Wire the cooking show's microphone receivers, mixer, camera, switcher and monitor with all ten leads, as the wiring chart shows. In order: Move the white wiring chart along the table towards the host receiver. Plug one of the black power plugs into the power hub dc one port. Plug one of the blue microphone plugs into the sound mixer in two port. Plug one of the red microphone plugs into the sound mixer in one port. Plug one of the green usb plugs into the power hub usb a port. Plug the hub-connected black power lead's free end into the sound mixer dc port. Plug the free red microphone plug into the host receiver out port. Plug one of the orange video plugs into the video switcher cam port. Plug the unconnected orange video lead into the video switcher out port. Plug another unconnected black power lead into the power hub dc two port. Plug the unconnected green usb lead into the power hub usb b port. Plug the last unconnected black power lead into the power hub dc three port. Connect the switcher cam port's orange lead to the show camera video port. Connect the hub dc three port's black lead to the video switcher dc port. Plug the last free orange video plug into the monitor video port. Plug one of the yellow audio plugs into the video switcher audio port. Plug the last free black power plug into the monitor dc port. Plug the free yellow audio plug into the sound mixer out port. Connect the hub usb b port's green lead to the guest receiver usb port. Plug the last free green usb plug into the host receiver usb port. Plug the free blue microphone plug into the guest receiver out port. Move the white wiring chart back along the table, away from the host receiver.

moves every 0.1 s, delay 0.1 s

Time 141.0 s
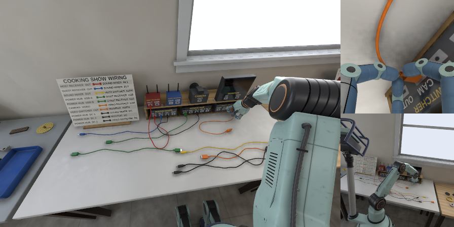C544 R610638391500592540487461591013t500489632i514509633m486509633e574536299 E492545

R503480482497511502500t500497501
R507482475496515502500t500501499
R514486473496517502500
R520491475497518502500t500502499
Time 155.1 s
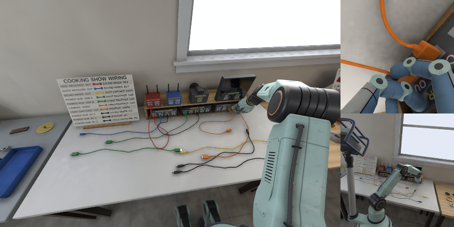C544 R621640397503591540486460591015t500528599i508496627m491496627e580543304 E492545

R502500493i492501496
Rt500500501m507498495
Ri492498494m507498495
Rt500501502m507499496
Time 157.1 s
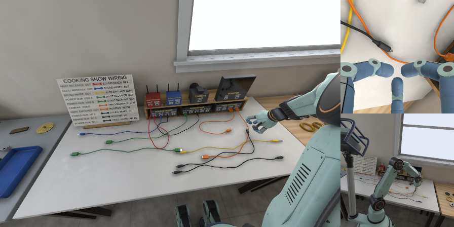C544 R622632354500591540498460591013t500485632i513507633m487508633e574520281 E492545

R499522493499502501500
R500513498
hold
hold
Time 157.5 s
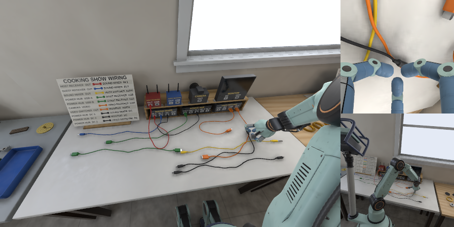C544 R621639350500592540500460592013t500485632i513507633m487508633e576522282 E492545

hold
Rt500507504
Rt500509503
Rt500515495
Rt500517490
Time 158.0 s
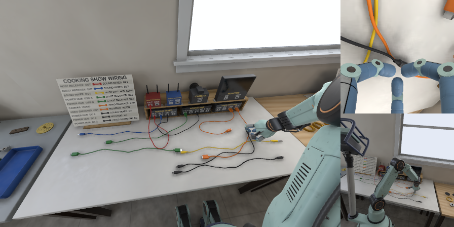C544 R622639351500592539500461592009t500492636i513507633m487508633e576522282 E492545

Rt500517489
Rt500515488
Rt500514487
Rt500513486
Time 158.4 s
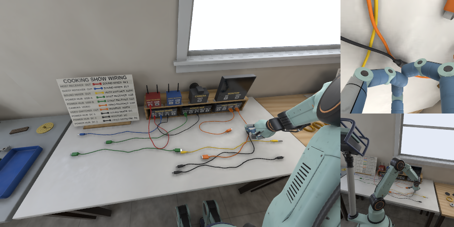C544 R622639351500592539500461592012t500512622i513508633m487508633e576522282 E492545

Rt500512485
Rt500510486
hold
hold
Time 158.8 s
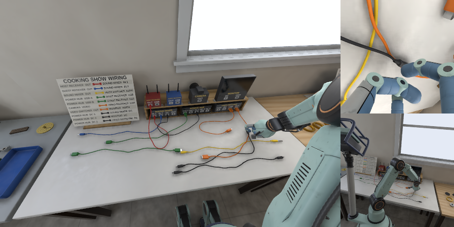C544 R622639351500592539500461592022t500527604i513507633m487508633e576522282 E492545

R499501500500502500500
R498503499500505500500
R497504498500508500500
R497504498500508500500t500500501
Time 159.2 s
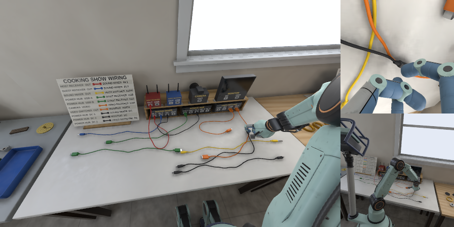C544 R621640350502592539505461592023t500529601i513507633m487508633e575521282 E492545

R496504498500508500500
R497504498500508500500t500499498
R498505498500506500500
R499506499
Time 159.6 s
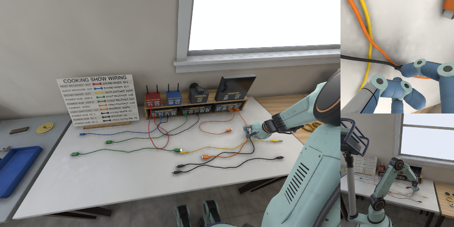C544 R620642349507592539516461590022t500528601i513507633m487508633e573521282 E492545

R500506500
R500505500
R500504500
R500503501t500500501
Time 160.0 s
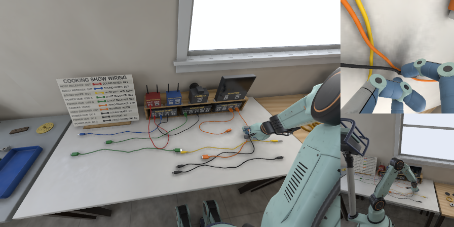C544 R620644349507592539517461590022t500527600i513507633m487508633e574522283 E492545

R500502502t500501502
R501500504
R501500505
R501500505t500499498
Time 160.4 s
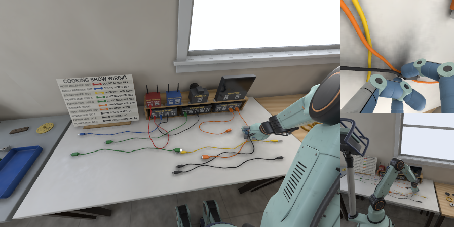C544 R620645350507592539517461590023t500528602i513507633m487508633e574523284 E492545

hold
R500500501
hold
hold
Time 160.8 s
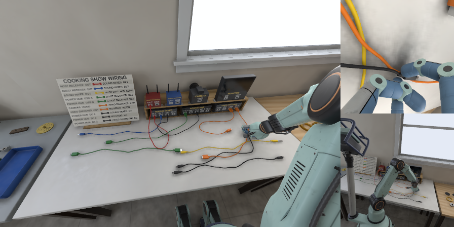C544 R620645351507592539517461590022t500527599i513507633m487508633e575523285 E492545

hold
Rt500501501i494496501m506496501
Rt500501502i491495496m509495496
Rt500501502i491495495m509495495
